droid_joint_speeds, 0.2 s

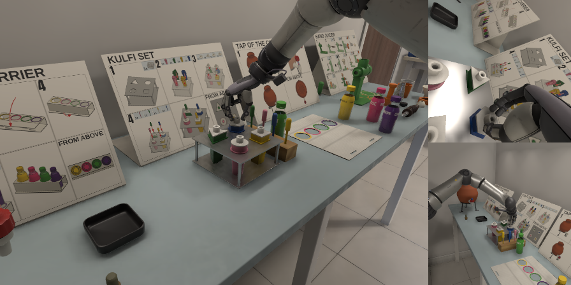R joints 123 5 -53 86 -89 60 80, 522 -410 115, 0 2 -100, 98 18 0, 18, tips 12 22 104, 21 50 106, 6 54 105, -9 36 47. Torso joints 696. Base. Camera 382 286 399, 25 -85 -46, -96 -29 2

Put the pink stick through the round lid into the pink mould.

[0.26, -0.03, -0.25, -0.14, -0.35, 0.35, 0.20, 0.62, 0.000, -0.009, 0.000, 0.000, 0.023, -0.001, 0.000, 0.016, -0.001, 0.000, -0.007, 0.023, 0.000, 0.000, 0.000, 0.00]
